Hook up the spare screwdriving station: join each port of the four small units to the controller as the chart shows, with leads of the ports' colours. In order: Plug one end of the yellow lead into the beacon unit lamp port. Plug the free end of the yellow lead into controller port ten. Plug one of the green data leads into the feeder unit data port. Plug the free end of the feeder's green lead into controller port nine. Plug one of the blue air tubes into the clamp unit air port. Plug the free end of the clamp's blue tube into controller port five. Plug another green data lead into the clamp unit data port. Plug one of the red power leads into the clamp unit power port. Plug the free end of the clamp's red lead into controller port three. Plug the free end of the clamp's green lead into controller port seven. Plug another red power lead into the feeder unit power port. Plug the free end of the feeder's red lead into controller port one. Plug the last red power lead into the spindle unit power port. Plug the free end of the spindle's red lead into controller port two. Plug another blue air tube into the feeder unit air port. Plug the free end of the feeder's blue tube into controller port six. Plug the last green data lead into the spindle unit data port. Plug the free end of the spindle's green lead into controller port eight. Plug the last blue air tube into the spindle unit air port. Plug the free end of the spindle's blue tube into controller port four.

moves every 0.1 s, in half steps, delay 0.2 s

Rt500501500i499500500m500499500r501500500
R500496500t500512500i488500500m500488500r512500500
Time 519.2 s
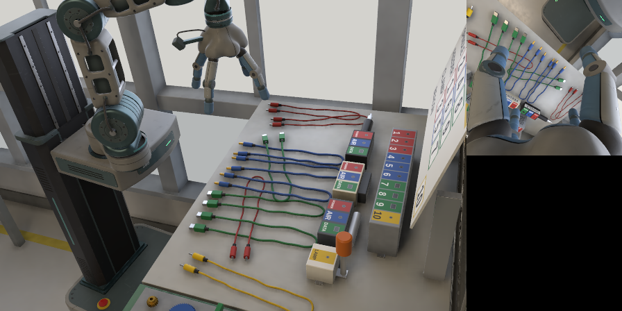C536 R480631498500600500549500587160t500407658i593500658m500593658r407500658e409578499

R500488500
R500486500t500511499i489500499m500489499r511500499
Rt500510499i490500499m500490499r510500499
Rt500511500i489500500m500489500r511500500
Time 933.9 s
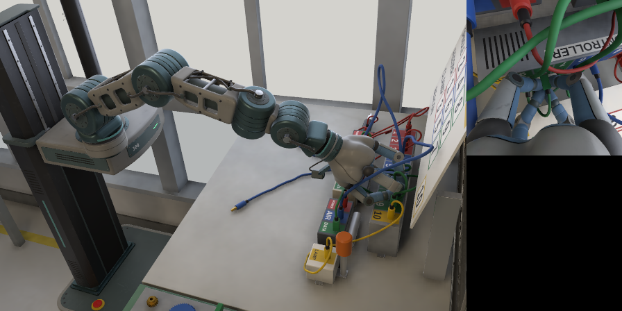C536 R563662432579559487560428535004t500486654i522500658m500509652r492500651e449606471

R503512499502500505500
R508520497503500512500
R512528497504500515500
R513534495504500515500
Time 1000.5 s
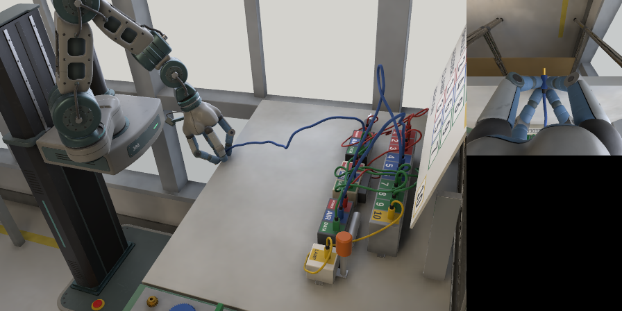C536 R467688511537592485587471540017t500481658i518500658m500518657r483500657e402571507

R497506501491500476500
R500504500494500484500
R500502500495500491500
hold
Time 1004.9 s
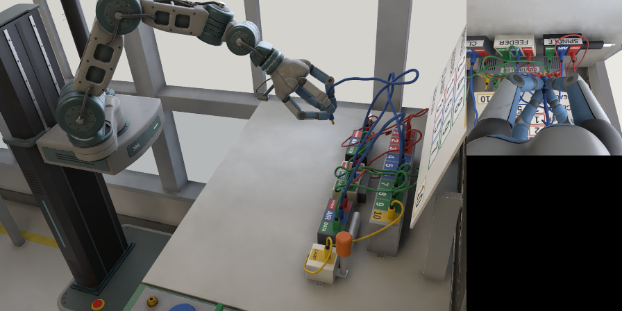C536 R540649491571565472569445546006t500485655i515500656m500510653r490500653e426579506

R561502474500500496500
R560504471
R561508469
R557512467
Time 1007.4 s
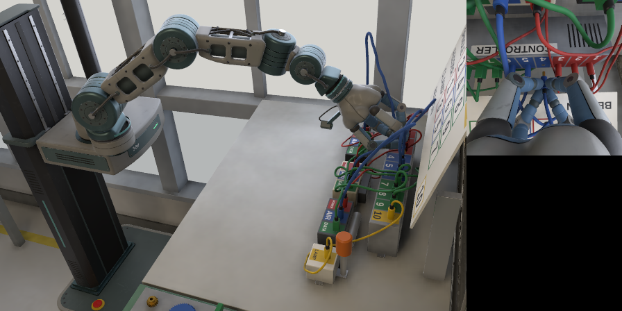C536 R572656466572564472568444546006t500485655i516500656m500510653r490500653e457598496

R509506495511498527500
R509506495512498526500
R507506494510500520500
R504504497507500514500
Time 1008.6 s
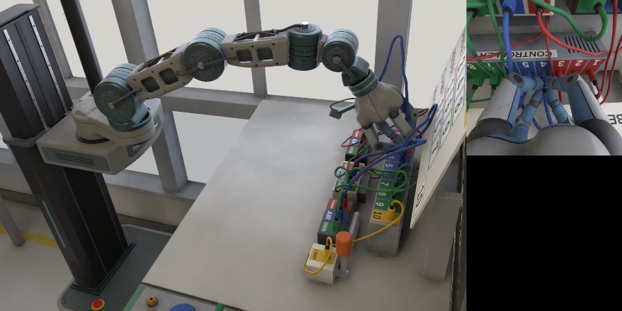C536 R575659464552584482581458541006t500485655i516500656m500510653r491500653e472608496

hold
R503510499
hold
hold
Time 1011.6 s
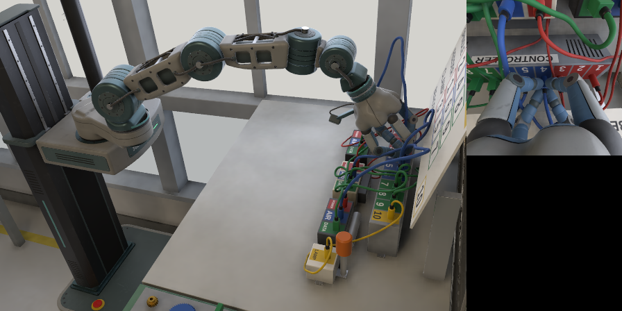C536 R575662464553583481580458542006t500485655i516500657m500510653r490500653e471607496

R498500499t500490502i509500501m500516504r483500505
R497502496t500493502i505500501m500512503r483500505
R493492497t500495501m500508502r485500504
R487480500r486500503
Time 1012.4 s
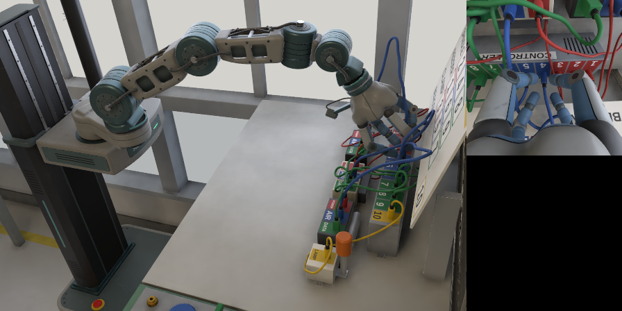C536 R573658465554582481580457541040t500472658i525500658m500531659r472500658e468603496

R440460525t500501500i502500501m500497500r502500500
R422464534t500501500i498500500m500498500r502500500
R409464539t500494503i510500504m500508504r489500505
R403462541t500491501i512500502m500511502r487500503
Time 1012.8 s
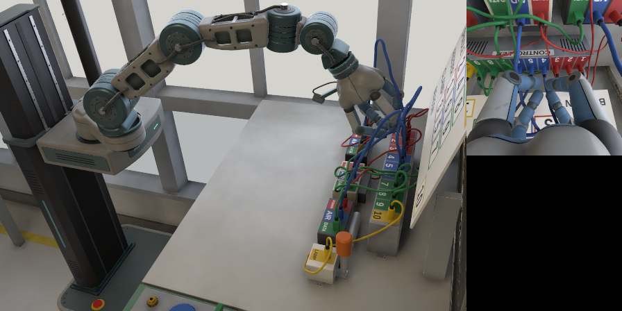C536 R564648468554582481580457541017t500481654i515500653m500517653r485500653e458594496

R403460543t500479501i524500502m500522502r476500502
R403460541t500474501i529500501m500528501r472500501
R405460542
R405460542t500489500
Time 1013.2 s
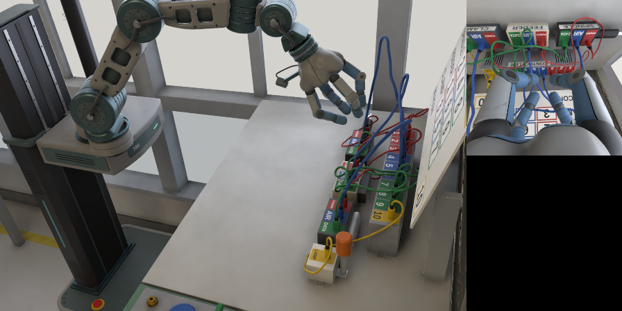C536 R544639477555582481580456541042t500469657i529500657m500530657r470500658e438580499

R409460539
R415464535
R434472528
R453482520
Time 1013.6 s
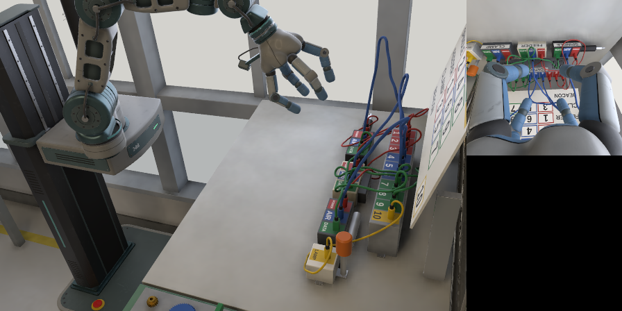C536 R524630485555582481580456541083t500449658i551500657m500551657r449500658e418572501

R475492510
hold
hold
hold
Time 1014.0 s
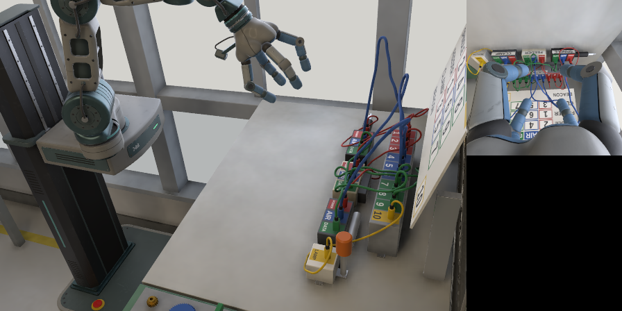C536 R514626489554582482580456541084t500448657i552500657m500552657r448500658e407569501

hold
hold
hold
hold
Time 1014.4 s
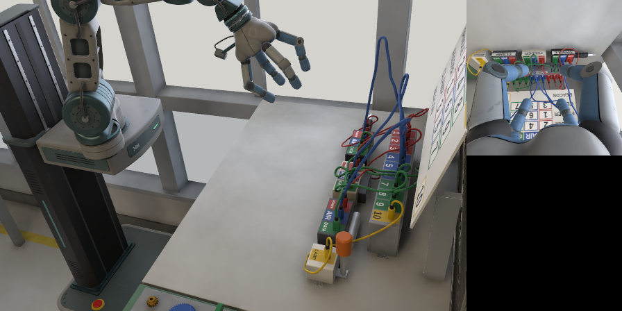C536 R514626490554582482580457541084t500448657i552500657m500552657r448500658e407569501

hold
hold
hold
hold
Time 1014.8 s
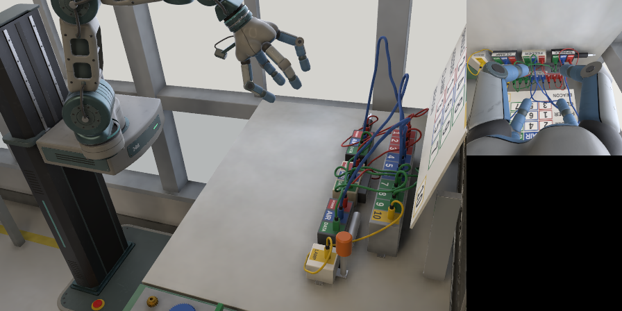C536 R514626490554582482580457541084t500448657i552500657m500552657r448500658e407569501

hold
hold
hold
hold
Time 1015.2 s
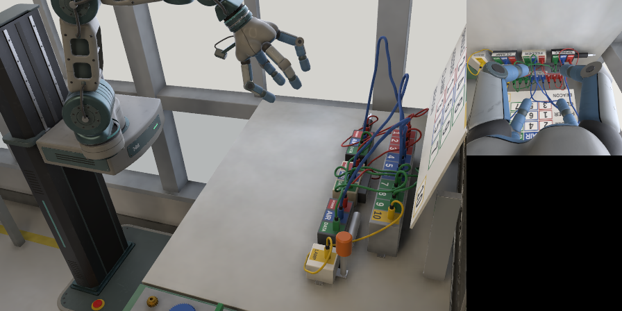C536 R514626490554582482580457541084t500448657i552500657m500552657r448500658e407569501

done
